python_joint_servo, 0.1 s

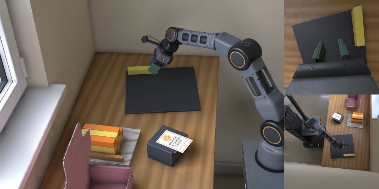R joints 39 29 75 29 53 -56, 568 -321 109, 56 4 -83, 7 -100 0, 38. Torso joints 333. Camera 388 1377 1292, 11 -78 -61, -99 -9 -6
arm.servo_j([0.685, 0.509, 1.313, 0.506, 0.922, -0.980])
arm.gripper.move(0.038)
torso.move(0.333)

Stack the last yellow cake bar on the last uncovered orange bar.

arm.servo_j([0.771, 0.625, 1.173, 0.556, 0.985, -1.087])
